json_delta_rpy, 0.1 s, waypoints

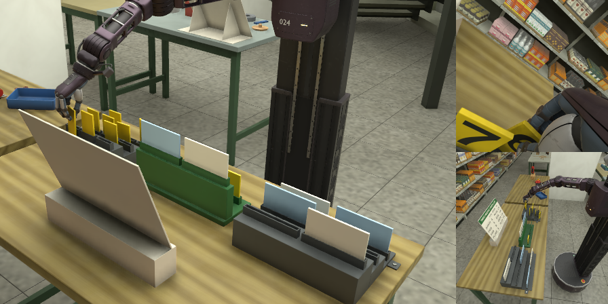R 624 -444 134, 0 0 -100, 92 -39 0, 1, tips 13 32 104, 18 46 105, 3 46 105, -9 34 55, -18 33 50. Base. Camera 1605 559 731, -79 -41 -46, -48 88 4

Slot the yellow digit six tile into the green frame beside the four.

{"arm": {"position": {"x": -0.1, "y": 0.5, "z": 0.8}, "rotation": {"roll": 0.2, "pitch": 0.0, "yaw": 0.0}, "grip": 0.00, "thumb": {"thumb_x": -0.8, "thumb_y": 8.9, "thumb_z": -3.0}, "index": {"index_x": -0.2, "index_y": -4.8, "index_z": -1.8}, "middle": {"middle_x": 0.4, "middle_y": -3.2, "middle_z": -1.6}, "ring": {"ring_x": 0.0, "ring_y": 0.1, "ring_z": 0.3}, "little": {"little_x": 0.3, "little_y": 0.0, "little_z": 0.1}}, "base": {"forward": 0.2, "left": 0.3, "turn_left": 0.0}}
